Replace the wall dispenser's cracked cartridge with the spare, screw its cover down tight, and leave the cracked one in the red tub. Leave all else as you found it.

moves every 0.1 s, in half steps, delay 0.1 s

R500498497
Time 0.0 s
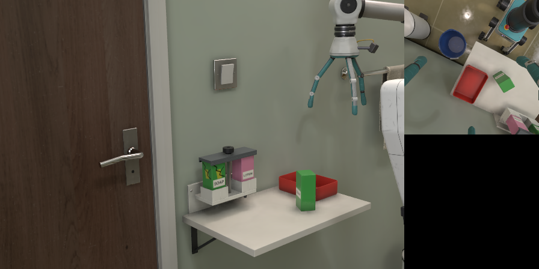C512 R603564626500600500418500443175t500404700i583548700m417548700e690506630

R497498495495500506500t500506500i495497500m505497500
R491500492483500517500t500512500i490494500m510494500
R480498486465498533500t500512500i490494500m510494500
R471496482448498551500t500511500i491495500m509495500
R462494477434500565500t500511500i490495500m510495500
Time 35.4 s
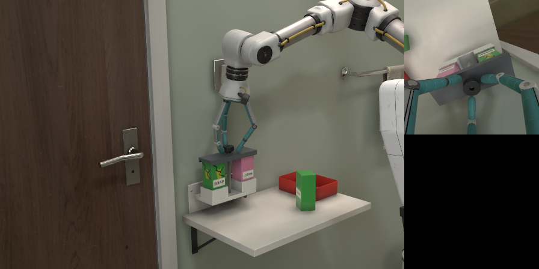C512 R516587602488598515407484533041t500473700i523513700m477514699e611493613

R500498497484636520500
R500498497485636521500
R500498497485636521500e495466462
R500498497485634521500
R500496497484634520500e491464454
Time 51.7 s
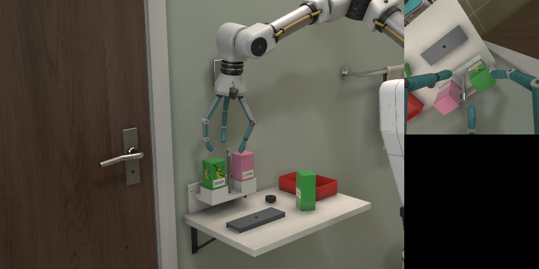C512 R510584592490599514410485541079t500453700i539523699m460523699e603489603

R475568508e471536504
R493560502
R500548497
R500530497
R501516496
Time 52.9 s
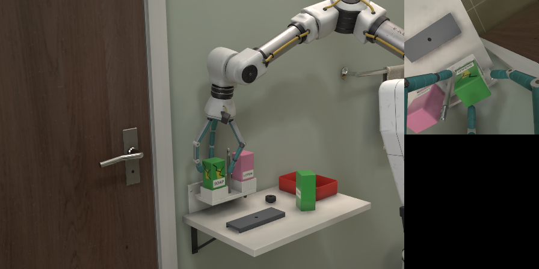C512 R506598594488598515408483536079t500453700i539523699m460523699e599495604

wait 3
Rt500503500i498499501m502499501
Rt500508500i493496501m507496501
Rt500512500i490494500m510494500
Rt500512500i489494500m511494500
Rt500512500i489494500m511494500
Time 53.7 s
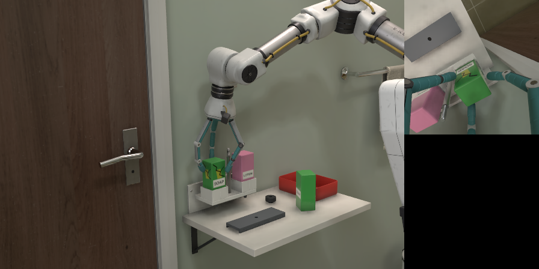C512 R506598594488598515408483536056t500466700i530517700m470517699e599495604

Rt500502500i497499500m502499500
Rt500507498i491495497m508495497
Rt500513496i484490494m517490494
Rt500517495i480488493m521487493
R500494497
R500476497
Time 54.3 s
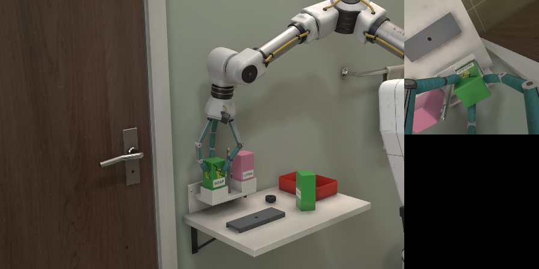C512 R506598594488598515408483536047t500470699i525515699m474516699e599495604

R500452497
R500426497
R503408497501500498500e517470488
R503386497e519462482
R507368495e524456480
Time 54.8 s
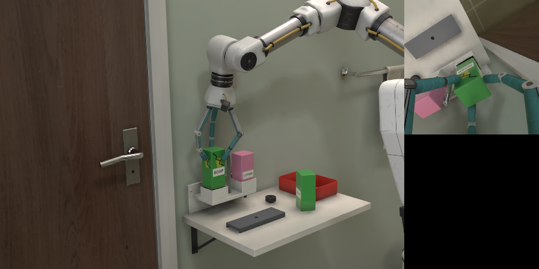C512 R506586594488598515408483536047t500471698i525515699m474516699e602490603

R529364490e546448488
R558374485e565444499
R595398482e589440511
R622426483e610442520
R640456490e625452530
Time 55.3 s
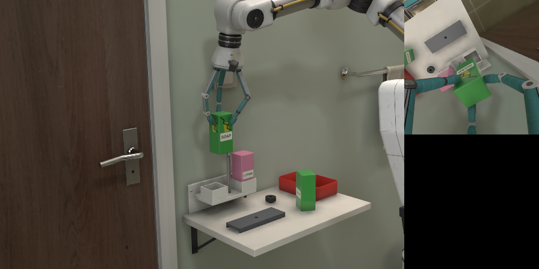C512 R513563593488598515408483536047t500471698i525515699m474516699e612480601

R648480499e630466536
R649502510e634480542
R647518522e632494543
R642534535e631508545
R636544546e627520547
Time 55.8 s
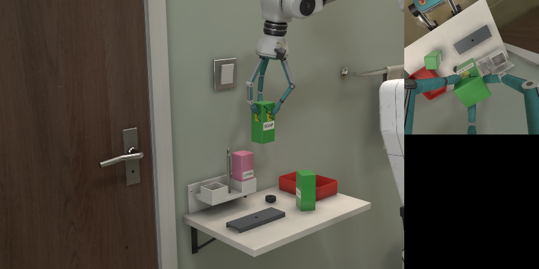C512 R546559595488598515408483536047t500471698i525515699m474516699e645473610

R625552558e623534548
R615560568e619544547
R603568579e609556547
R593574586e601564546
R579580593t500514497m520486494e590570545
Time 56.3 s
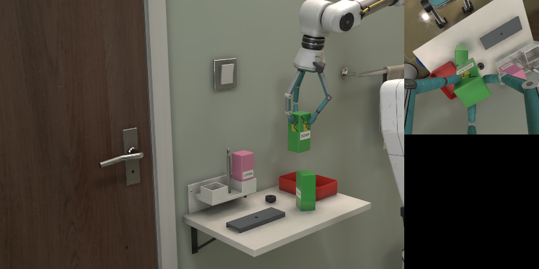C512 R571572609488598515408483536047t500471698i525515699m474516699e669482620

R568586597e577574542
R554592598e562576540
R541598595e548576539
R526598573e528568535
R513596547e514570537
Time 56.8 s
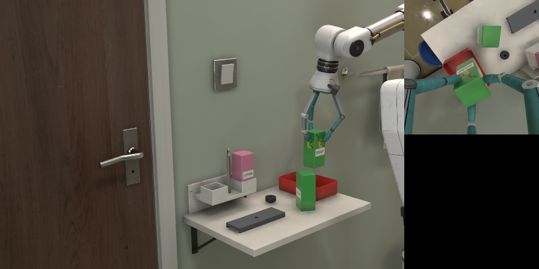C512 R584591629488598514408484536047t500470699i525515699m474515699e681497628

R505588522e504572537
R502580507
R500564500
R500548497e502546520
R498528496
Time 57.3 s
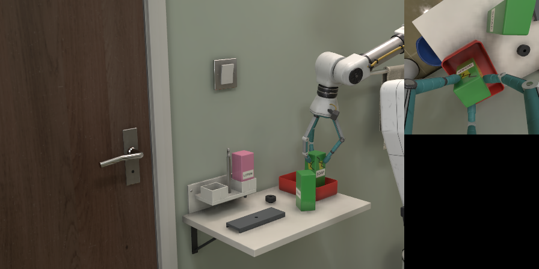C512 R585608634489598515408484536047t500470699i525515699m474515699e680508634

hold
R500502497
hold
hold
hold
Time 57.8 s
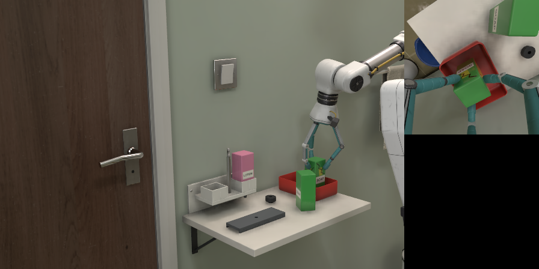C512 R585611634489598515408484536047t500470699i525515699m474515699e680510635

hold
R498498496
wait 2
Rt500508499i491494498m510493498
Rt500500501i500500501m500500501
Rt500499500i501500500m499500500
Rt500499500i501501500m499500500
Rt500498499i502501499m499500499
R500496497t500497500m498501500
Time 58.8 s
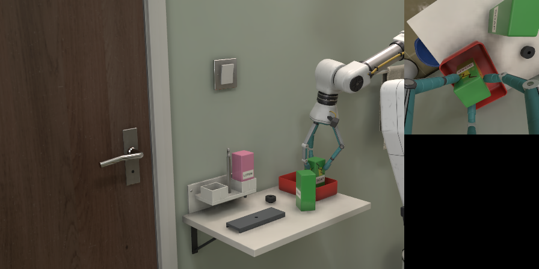C512 R585611634489598515408484536052t500468699i527516699m471517699e679510635

R501478496t500491500i508504500m493504500
R499456494500498500500i508504501
R496432489500492500500
R491422480498480499500
R481428456500456497500e501468486
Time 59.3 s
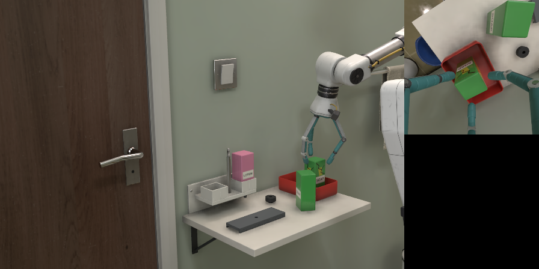C512 R585602633488598514407484533069t500459699i535520699m465521699e681507633

R470444432498434496500e486474491
R463466413498416496500e476482498
R457484403497408497500e468494505
R457500401497404500500e464504509
R459510402499406502500e461508513
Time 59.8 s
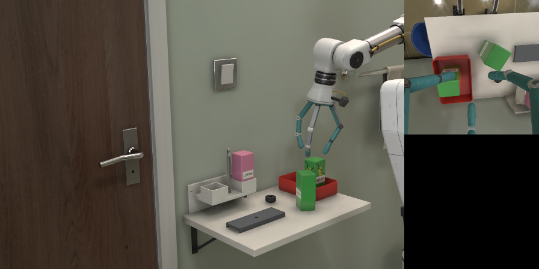C512 R578595618485599507402486485069t500459699i535520699m464521699e677503632

R464518417499418504500e466516513
R474522437501434506500
R485518462499458504500
hold
hold
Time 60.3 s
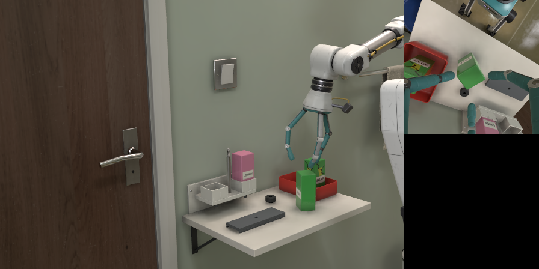C512 R572599604481598498422483440069t500459699i535520699m464521699e669505635

R498498496
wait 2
R500516497
R500534497
R500550497501502498500
R498552499
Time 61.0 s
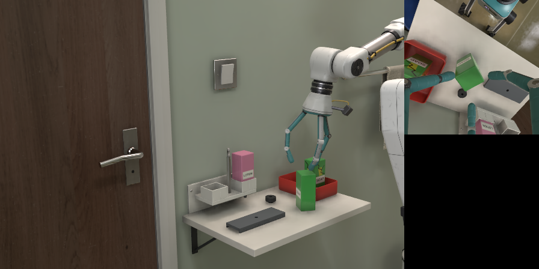C512 R572603603481598497422483439069t500459699i535520699m464521699e668508636

R500548497
R500540497e495522509
R500526497e501512506
R500512497
hold
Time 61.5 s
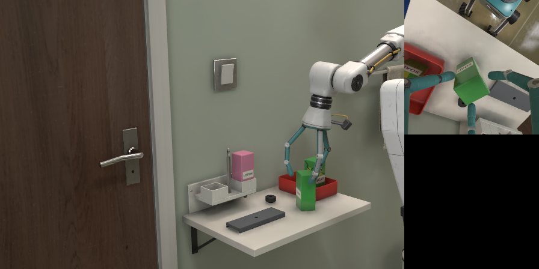C512 R572611604482598498422484440069t500459699i535520699m464521699e666511637

hold
hold
Rt500502500i498499500m502499500
Rt500508500i493496500m507496500
Rt500511500i490494500m510494500
Rt500511500i490494500m510494500
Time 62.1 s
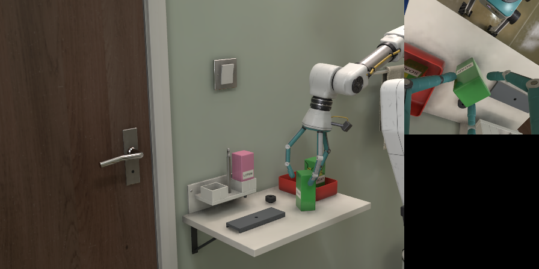C512 R572612603481598498422484440055t500467699i529517700m471517699e666511637

Rt500501500i498499500m502499500
Rt500505499i493496498m508495498
Rt500512497i485491495m516490495
R500494497t500516496i481489494m520487494
R500476497m519488494
R498456493
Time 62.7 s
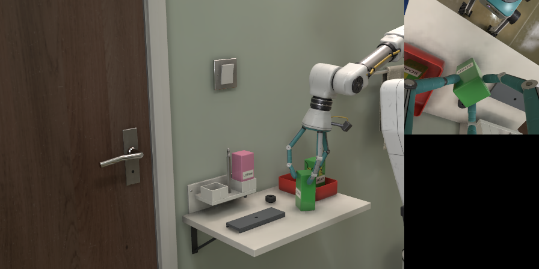C512 R572612603482598498422484440046t500470699i524514699m474516699e666511637

R495438475500506500500m518488494
R488428451500514500500m518487494
R468426425500526497500e449436474
R446430407500538497500e411426464
R419436406500548497500e383422454
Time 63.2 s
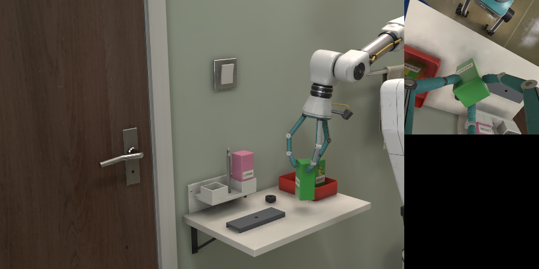C512 R569599596482598499417484447046t500470699i524514699m474515699e659500633

R399444418500552497500e370434448
R381452440500554497500e368446444
R369458461498556499500e372462442
R362464483500556500500e379476443
R361470500502556501500e388488445
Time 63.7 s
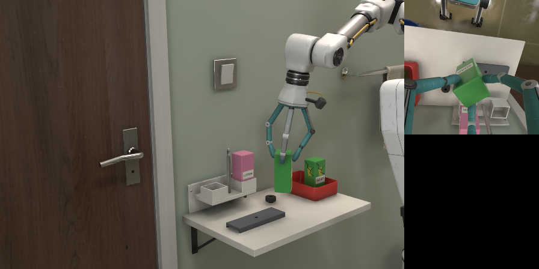C512 R547589583485599506403486482046t500470699i524514699m474515699e631489621

R361474516503556503500e392500446
R362480527502556504500e398506445
R364484537503554505500
R374488542503548505500m518486494
R394494538503538505500
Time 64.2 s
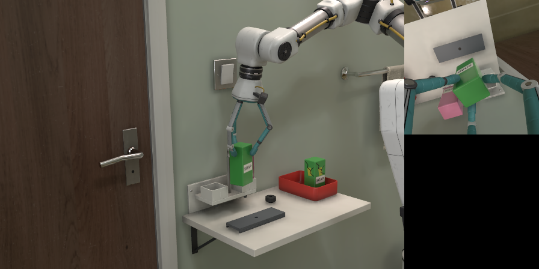C512 R521585587488599511403486518046t500470699i524514699m474515699e613489611

R421498531502528504500
R454500519
R480498509
R494496501502502501500
hold
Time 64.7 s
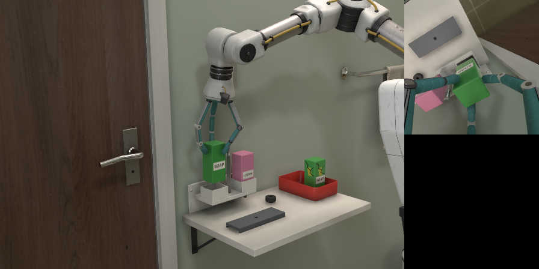C512 R505585594489598515408484536046t500470699i524514699m474515699e601494606

R500496497502500501500
hold
R501502496
R501510493503500500500
R499520492504500498500e486506491
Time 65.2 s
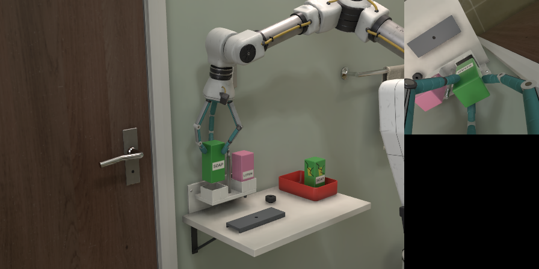C512 R505585594488598515408483536046t500470699i524514699m474515699e601494606

R499528492e487510494
R499534494e487512497
R501540496e487518503
R500540497e488522506
R500538497e487518503
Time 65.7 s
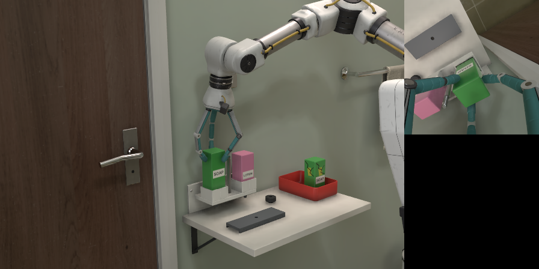C512 R505592593489598517408483536046t500470699i524514699m474515699e599496605

R500530497
Ri485490495m518486494
R501506496
hold
hold
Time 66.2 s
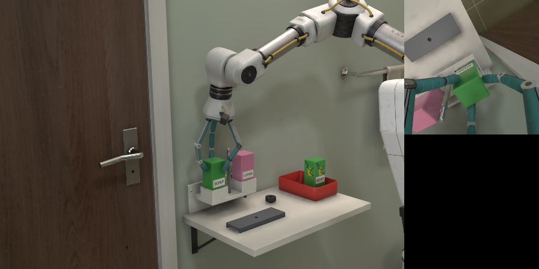C512 R505598593489598517408483536046t500470699i524514699m474515699e598498605

Rt500511498i488493497m513489496
Rt500504499i496498499m505496499
Rt500499500i501500500m500501500
Rt500499500i501500500m499501500
Rt500499500i502501500m499501500
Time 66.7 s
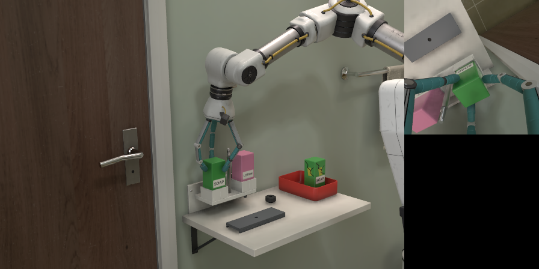C512 R505598593489598517408483536048t500468699i524514699m472515699e598498605

R500494497t500498500i502501500m499501500
R500476497t500494500i507504500m496502500
R501452496t500489500i511506500m490506499
R508434491498504499500t500490501i511506501m487507500
R521430481497508500500m493504500
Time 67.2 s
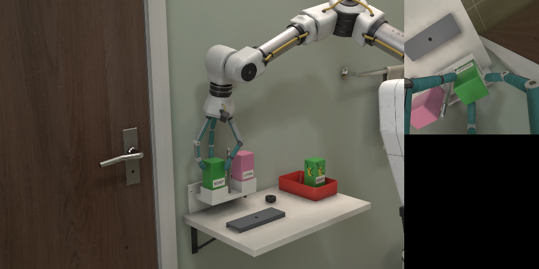C512 R505595593489598517408483536063t500461699i532518699m467519699e598497605

R544454461493518499500e530464498
R571488444490526500500t500499500m502499500e537462502
R589530435487534497500i501501500e535472508
R594564438487536497500e528486513
R587594453485538496500e515504517
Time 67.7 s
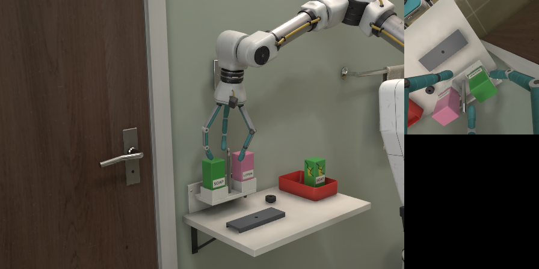C512 R515588585491599513414485548077t500455700i538522700m460523699e605489605

R576614469485540496500e504520521
R559626491487540494500e490538525
R541628510487538494500e483550527
R522612520489532494500
R507586523493524497500
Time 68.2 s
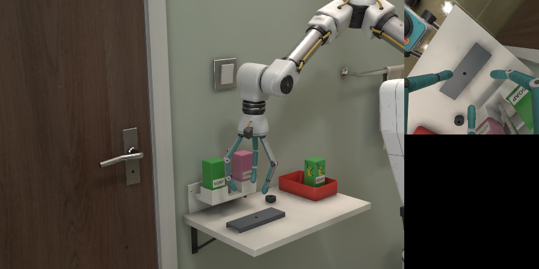C512 R531614580497600505432495573078t500455700i539523700m461523699e605495610

R500550516
hold
R500506500500502500500
hold
hold
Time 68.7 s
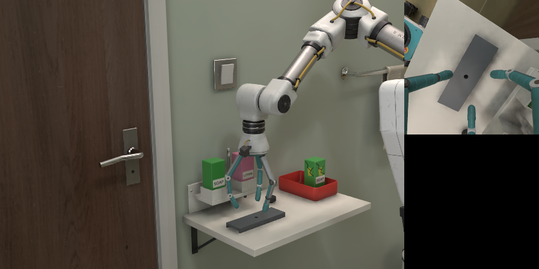C512 R532622583498600502438497579078t500455700i539523700m461523699e603499611

hold
R500520497t500495500i505503500m495503500
R501540496t500493500i506504500m494504500
R501554496
R498550496
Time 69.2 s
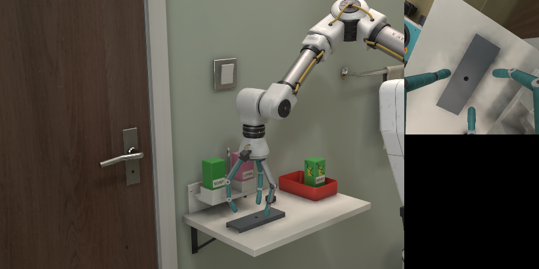C512 R532627583499600502439498579089t500449700i544526700m456525699e602500612

R500532497i501500500
R500516497
hold
hold
hold
Rt500505500i495497500m505497500
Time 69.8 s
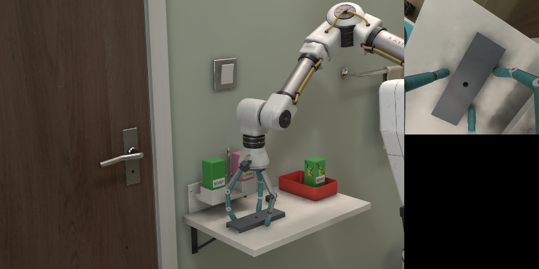C512 R532632583499600502439497579091t500448700i545526700m455526699e600504612

Rt500511500i490494500m510494500
Rt500512500i490494500m510494500
Rt500512500i490494500m510494500
Rt500503499i497498499m502498499
Rt500507498i492494498m508494498
Rt500513497i486489496m514490497
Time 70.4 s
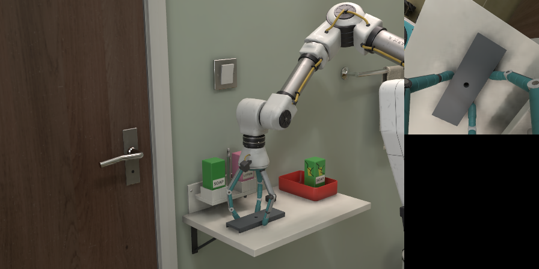C512 R532632583499600502439498579071t500457700i535522700m465522700e600504612

R500494497t500515497i485489496m515489497
R500474497t500518498i485487497m513489498e508486499
R500448497t500517498i489487498m509489498e517474498
R498414499t500516498i491486498m508488498e530458498
R496388502e540450499
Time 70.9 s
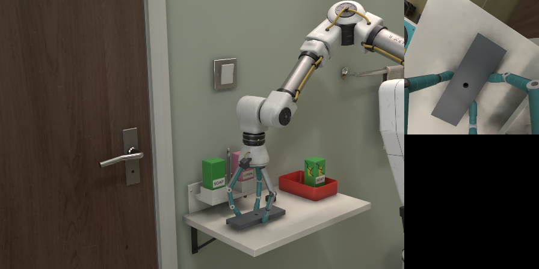C512 R532627583498600502439497579063t500457699i530520699m471520699e602500611

R492368507
R488362511i492486497m507487497
R483360517
R474364528i492485498m506487498e532468498
R466372542e518476494
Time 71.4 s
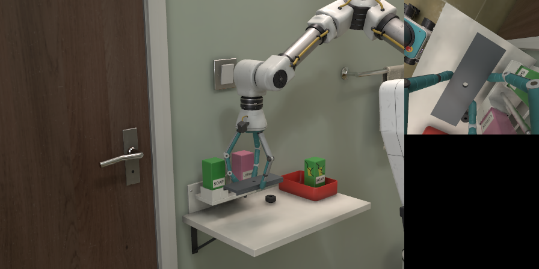C512 R529601585498600502439497579063t500456699i530519699m471519698e611491611

R453386557t500518497i493486497m505488498e502490494
R441416573e484512497
R434448581e469530500
R442486571i495485497m504488498e465538502
R456508554e468538505
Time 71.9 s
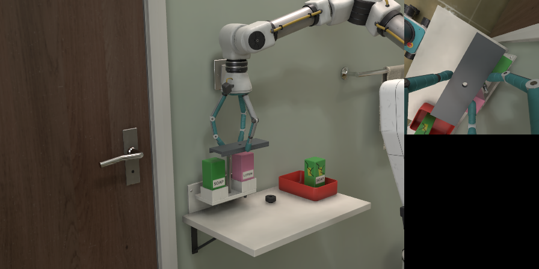C512 R520583597498600502439498579063t500456699i530519699m470518699e610491610

R475514531e477526502
Ri494487498m503487498
hold
hold
hold
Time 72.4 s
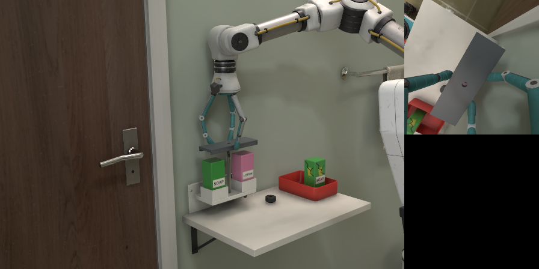C512 R514584605499600502439498579064t500455699i531518699m470517699e606495611

R498502496502498501500
R495506496
R495510496
R495512496
R498514496
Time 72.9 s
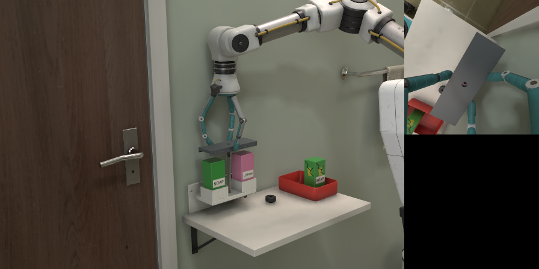C512 R514586605498600503438497578064t500455699i531518699m470517699e605496611

R500514497
hold
R500504497
hold
hold
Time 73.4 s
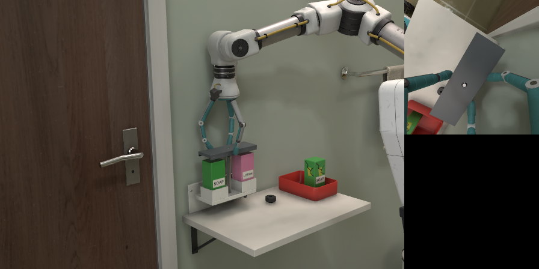C512 R514588605498600503438497578064t500455699i530518699m470517699e605497611

R500508497
R500518497
R500524497
R500520497
R500512497
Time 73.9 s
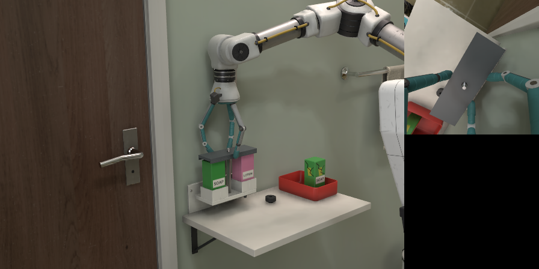C512 R514591605498600503438497578064t500455699i530518699m470517699e605498612

hold
hold
hold
Rt500510499i497493499m502494499
Rt500501500i500500501m500500501
Rt500499500i501500500m499500500
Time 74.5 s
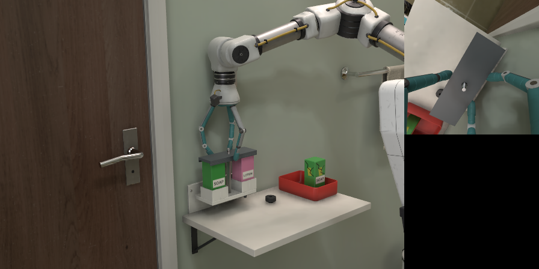C512 R514592605498600502438497578065t500454699i531519699m470518699e604499612

Rt500499500i502500500m498500500
Rt500498500i502500500m498500500
R500496497t500498500i503501500m497501500
R501476496t500495500i510505500m490505500
R504454495500498500500t500497500i509504500m491505500e508482493
R519438490500490500500t500499500i506503500e519470495
R539440483500480500500t500503500
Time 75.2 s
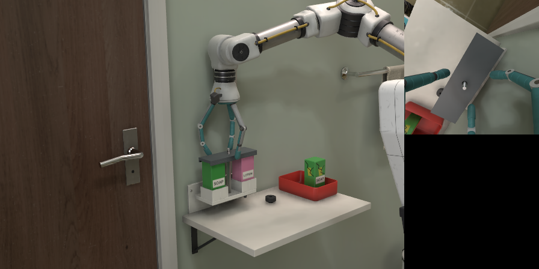C512 R514590605498600502438497578082t500449699i540523699m461522699e605497612

R573462477500466497500t500504500
R602492480500454497500
R616530491500444497500
R617558505500438497500e589518562
R602580524500436497500e578538563
